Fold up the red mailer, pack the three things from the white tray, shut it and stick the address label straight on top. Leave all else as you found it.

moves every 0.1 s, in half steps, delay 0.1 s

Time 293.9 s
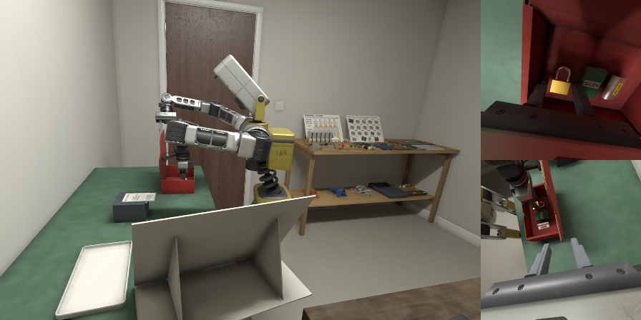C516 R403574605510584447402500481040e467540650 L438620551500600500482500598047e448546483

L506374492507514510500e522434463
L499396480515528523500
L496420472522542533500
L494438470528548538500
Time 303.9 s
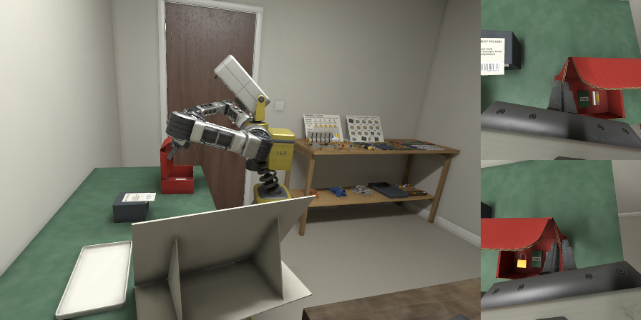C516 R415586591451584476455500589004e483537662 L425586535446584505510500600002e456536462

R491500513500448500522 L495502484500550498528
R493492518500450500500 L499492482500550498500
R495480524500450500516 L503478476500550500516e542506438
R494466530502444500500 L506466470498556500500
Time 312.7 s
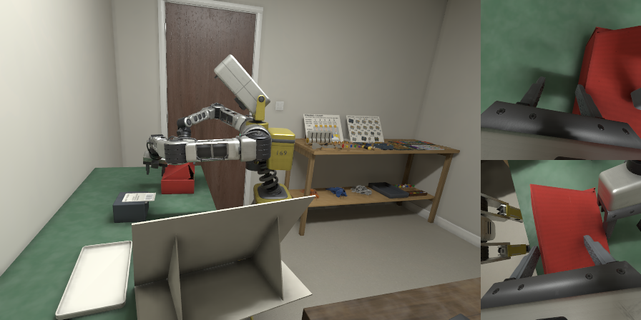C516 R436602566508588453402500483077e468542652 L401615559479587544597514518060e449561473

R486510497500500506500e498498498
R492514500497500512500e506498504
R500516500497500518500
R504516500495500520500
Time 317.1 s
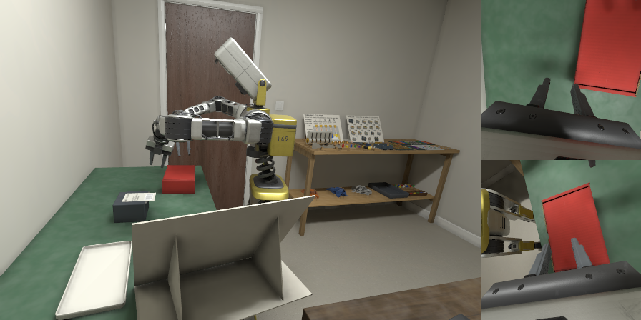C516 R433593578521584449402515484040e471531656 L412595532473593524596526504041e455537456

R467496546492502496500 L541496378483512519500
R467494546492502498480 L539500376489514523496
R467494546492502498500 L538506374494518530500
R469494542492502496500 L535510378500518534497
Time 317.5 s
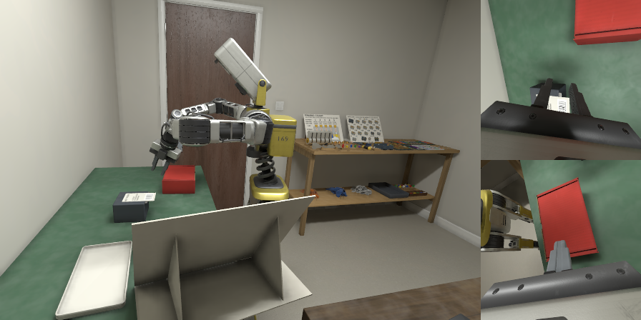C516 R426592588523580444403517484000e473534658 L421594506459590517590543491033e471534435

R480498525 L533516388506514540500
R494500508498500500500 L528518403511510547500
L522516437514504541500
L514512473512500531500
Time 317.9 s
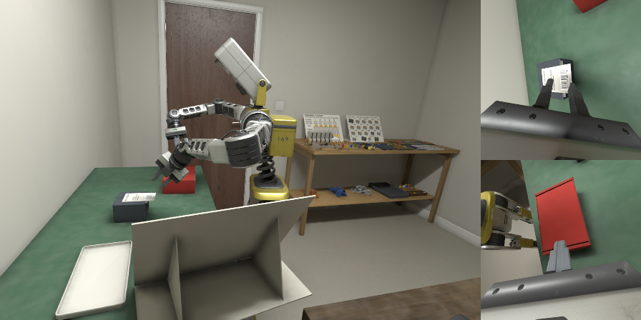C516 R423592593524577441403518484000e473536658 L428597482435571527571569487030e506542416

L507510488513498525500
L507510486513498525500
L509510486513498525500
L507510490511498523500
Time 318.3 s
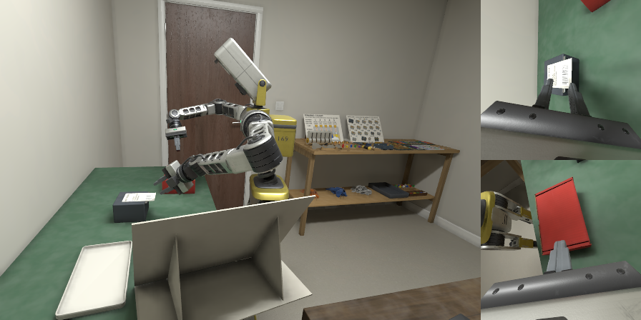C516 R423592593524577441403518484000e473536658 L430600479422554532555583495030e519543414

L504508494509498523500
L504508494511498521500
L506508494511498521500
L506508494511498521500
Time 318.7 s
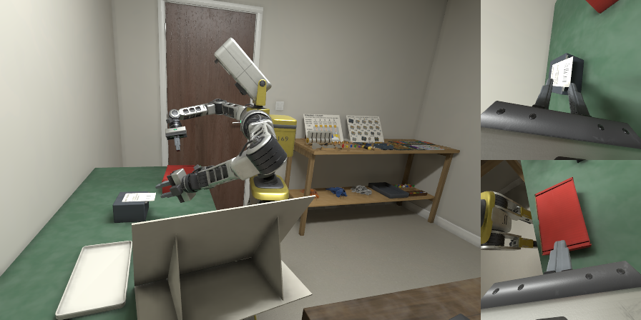C516 R423592593524577441403518484000e473536658 L432602478414538535542591502030e521544414

L504502498509500515500
L502500502504500506500
L500498502
hold
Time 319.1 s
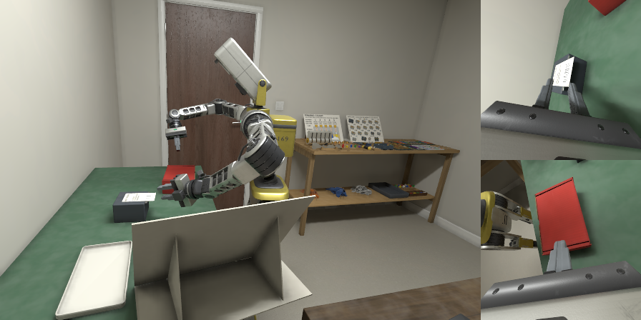C516 R423592593524577441403518484000e473536658 L433603477411529536533594507030e520544414

hold
hold
L492522504
L483544509
L473538512
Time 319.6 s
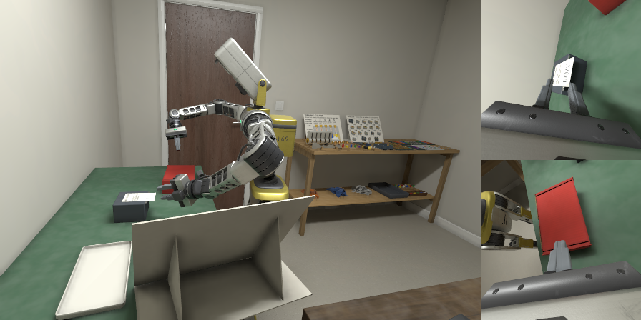C516 R423592593524577441403518484000e473536658 L432604478411529536533594507030e518545414

L467520514
L465510514e453508509
Re498492498 L467504512500498500482
L480498507
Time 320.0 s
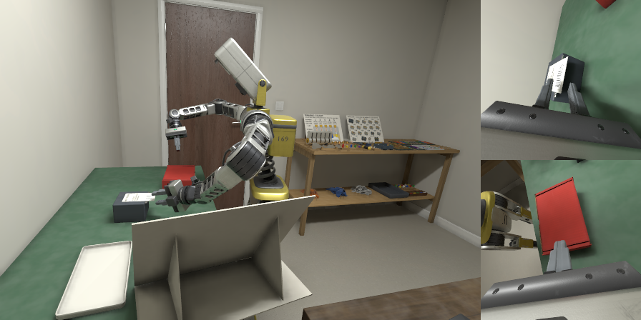C516 R423592593524577441403518484000e473536658 L425610481411529536533594507030e507549416

L494496502500500500484
L500492500
L502500500
hold
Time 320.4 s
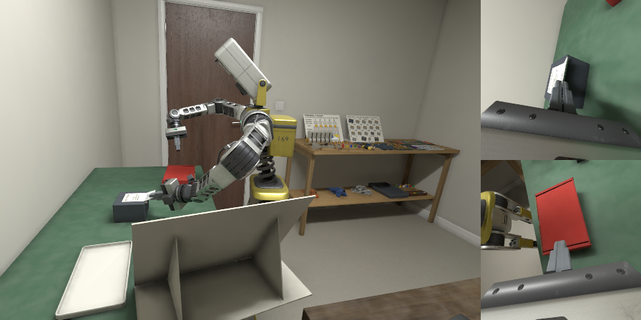C516 R423591593524577441403517484000e473535658 L422609482411528535532594507000e504549416

L504496500
L510474503
L516452503
L516440503
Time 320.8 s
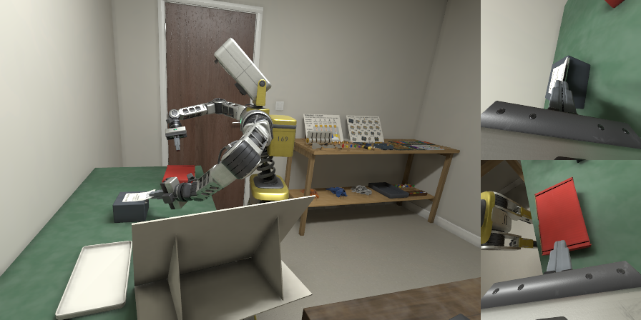C516 R423592593524577441403518484000e473535658 L423607482411529535533594507000e506548416

L514440503
L514440503
L514444503
L508466502
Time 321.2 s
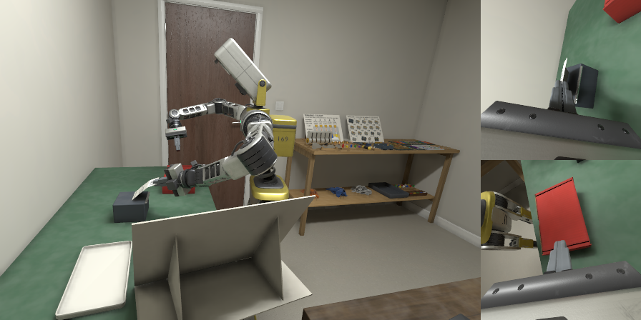C516 R423592593524577441403518484000e473535658 L426594482411529535533594507000e517544414

L502490502
hold
hold
L496496502503500488500
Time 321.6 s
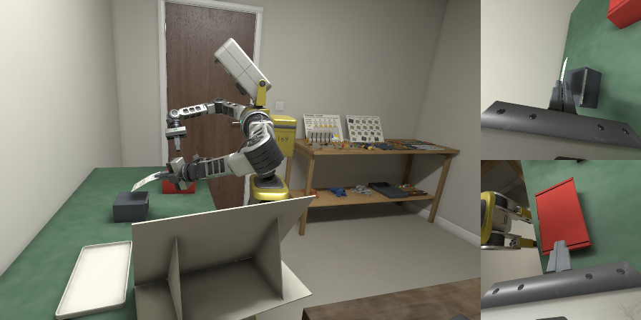C516 R423592593524577441403518484000e473535658 L427589483411529535533594507000e520544414

L494492506503500476500
L493488510504502472500
L493488510506502472500
L493488512506502472500
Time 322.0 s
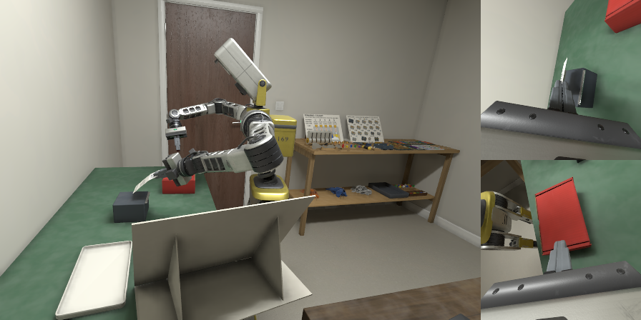C516 R423592593524577441403518484000e473535658 L426588484416540536546588509000e519543414

L493488514506502468500
L493488518506502466500
L495488520506502466500
L499490542508504464500
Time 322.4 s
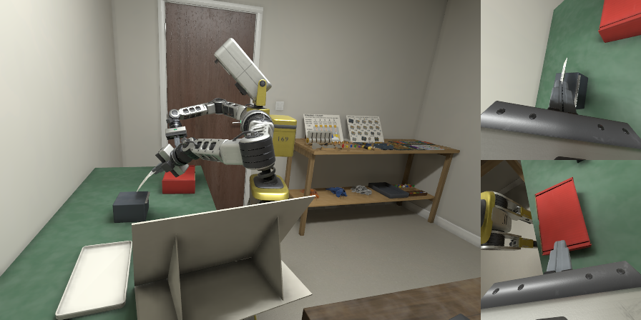C516 R423592593524577441403518484000e473535658 L424585487428557540565575512000e514541414

L505492578508504460500e409474521
L508496607506502464500e384466537
L511502619503500476500e383470547
L517508621503500490500
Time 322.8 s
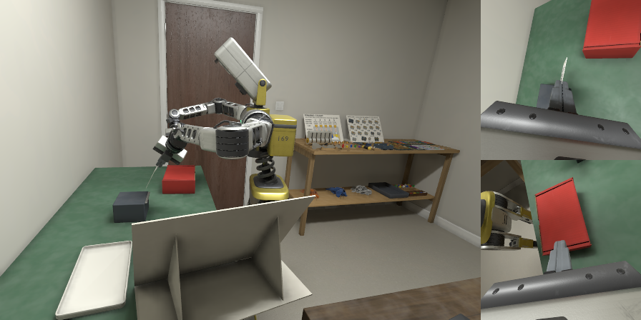C516 R423592593524577441403518484000e473535658 L425583503447572545583554513000e495536419

L519510621502502500500
L519516619499502512500
L519518619497500522500
L521522621496500532500
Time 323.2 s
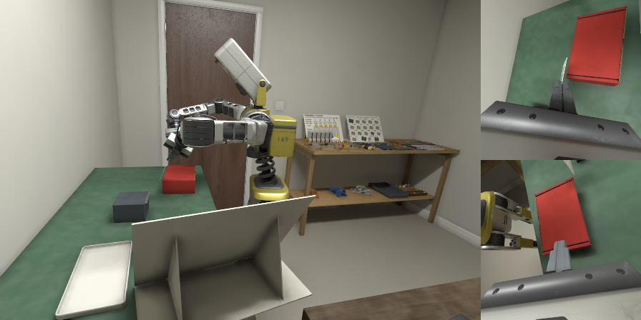C516 R423592593524577441403518484000e473535658 L429585529447572545584553513000e471535434

Re500500500 L521522621496500538500e411546641
R503510488 L521524615496500540500e431548652
R510524469 L524528610496500538500e455554654
R515534455 L525538580496500528500e479554619
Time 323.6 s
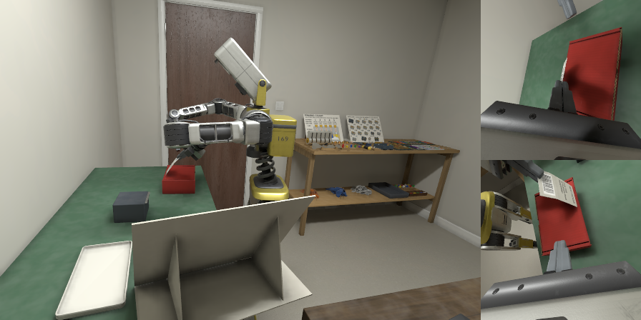C516 R423592592524577441403518484000e472535658 L433590556430558542567574511000e452545464

R515534451 L526548540497500514500e496546566
R515534451 L523550513e504540532
R513534453 L520546503e505532516
R510528467 L514544501500502500500e506526508
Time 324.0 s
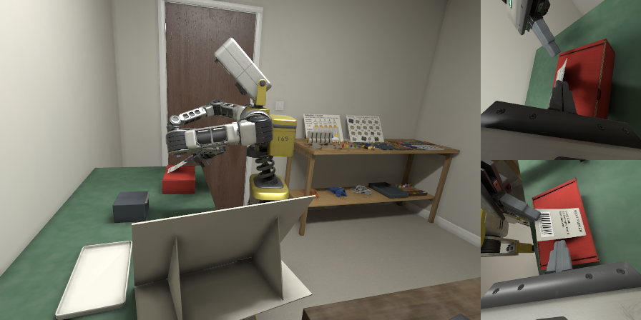C516 R426600581524577441403518484000e469537655 L439600567423548541556582510000e449555482

L508538500
R502500498 L504526500
hold
R500500500 L500502500
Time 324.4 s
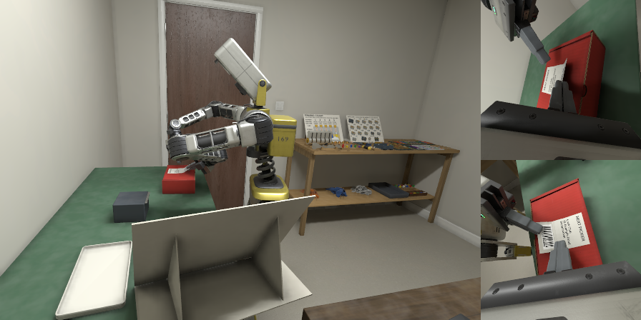C516 R428603577524577441403518484000e467539653 L441608567423548542556582509000e450560484

hold
hold
R501514488
R502536468 L500500500
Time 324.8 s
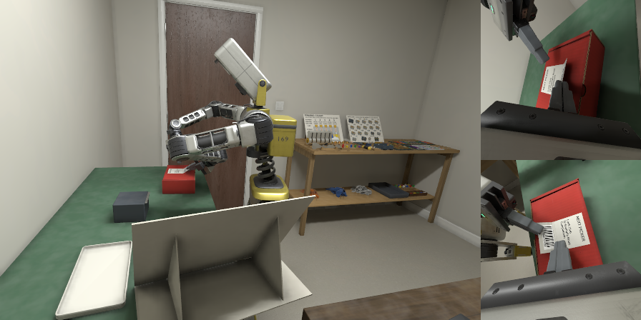C516 R428604577524577441403517484000e467539653 L441608567423548542557582509000e450560484

R500542466
R501532480 L500500500500500500510
R500518492 L500500500500500500507
R500510498502500502500
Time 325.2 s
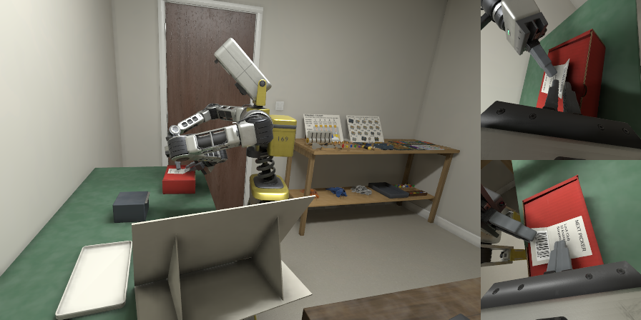C516 R428611571524577441403518484000e464542650 L441608567423548541556582509010e450560484

L500500502500500500505
L500500500
L510494493
L527482484500498500505
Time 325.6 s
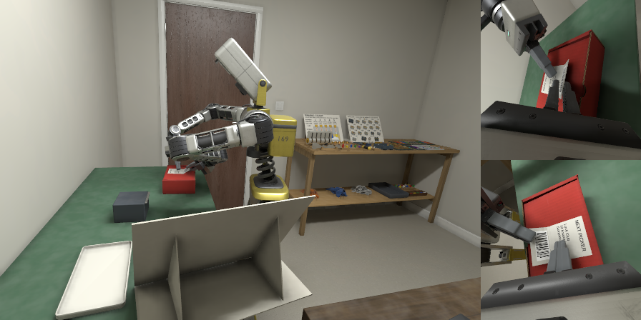C516 R428611571523578442403517484000e464542650 L441608567423548541556582509009e450561484

L528470466500500492500
L519458445503500482511e498462436
R482500495 L499450420506500470500e511438388
R452486491 L478446403506500458512e535414344
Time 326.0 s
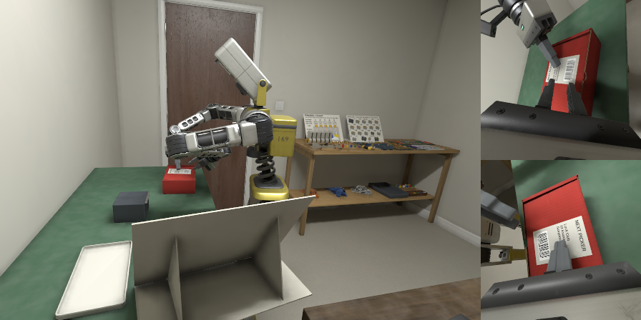C516 R428611571524578442403517484000e464542650 L447600558428555542564576510025e450557477

R450488491 L468444396507500452500e566408334
R476508495 L472444402507500454500
R496520500 L475444408507500456512
R500512502 L475448414507500458500
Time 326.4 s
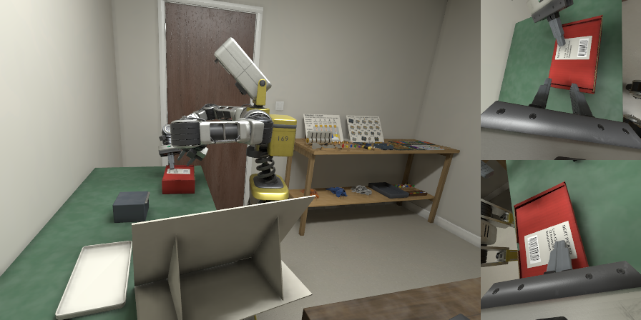C516 R420611569524578442403517484000e460543645 L440588536450574545586550513049e463538443

L473450416508500462511e582484433
L469448410508498458500e569516446
L470448402507500452500e548516467
R522498505e511488515 L480460429506502464500
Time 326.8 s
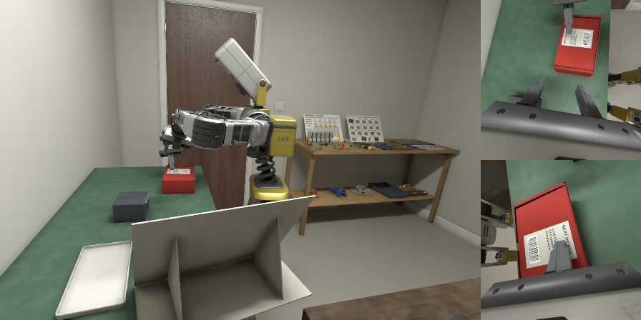C516 R420611569523578441403517484000e460544645 L434576516474583549597520517060e482534426

R553482511e528476538 L492484471
R581482515e543480547
R589496515e549486549 L502500502
R564514510
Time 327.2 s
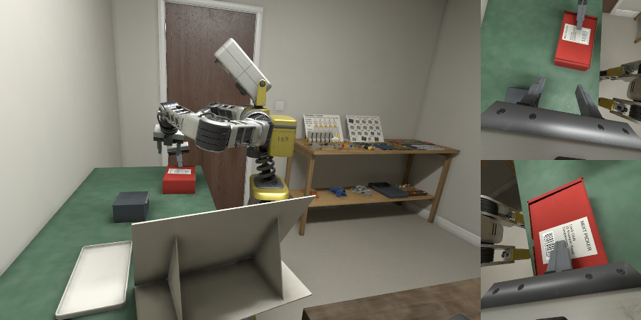C516 R433608572523578442403517484000e465540651 L433572509484584551598509516060e485534424

R526526504
R506522502
hold
L500502500
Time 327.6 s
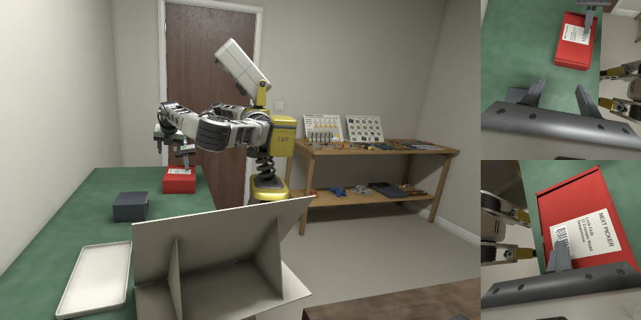C516 R439611573523578441403517484000e470541655 L433572509484584551598509516060e485534424

hold
hold
R497468520504502498510
R490432541506506496519
R480424563512512497500e538460528
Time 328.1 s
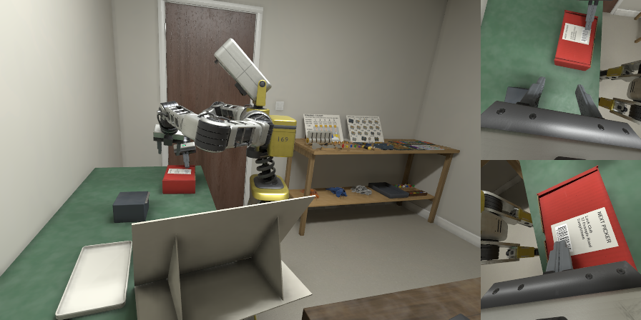C516 R438606576523578442403518486015e471540657 L432573509484584551598509516060e485534424

R477440581518518497516e540462526
R475448589522520495500
R475450591522520495515
R473450591522520495500
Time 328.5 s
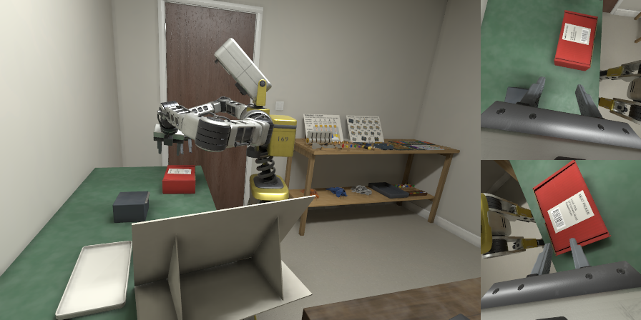C516 R433593593518585451402521502048e479532662 L433573509484584551598509516060e485534424

R475452585520520495500
R485470551514512497500
R495490518
R498500502
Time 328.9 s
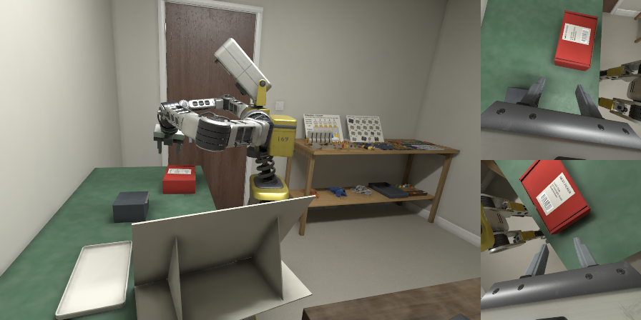C516 R429585608515590459404523515050e484530665 L433572509484584551598509516060e485534424

R498502500500500500500
L504498492500498498500
L527488456504484494500
L549476415509470488500
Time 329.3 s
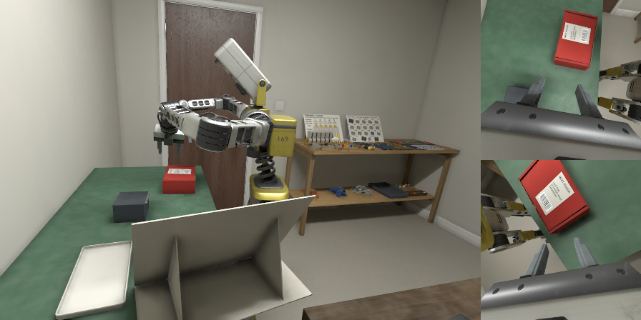C516 R429585608515590459404523516050e484530665 L434572508484584551598508518060e486534424

L560472397509466486500
L560472397509466486500
L560472397509464487500
L560472397509464485500
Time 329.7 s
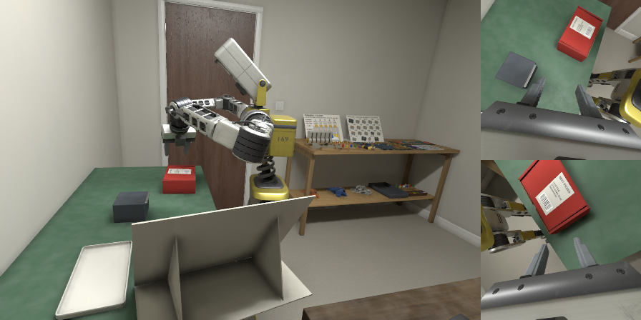C516 R429585608515590459404523515050e484530664 L446566485478582552590497544060e511537415

L562472398509464485500
L560472395509464485500e597530514
R500500500 L560472395509464485500
L560472397509466487500
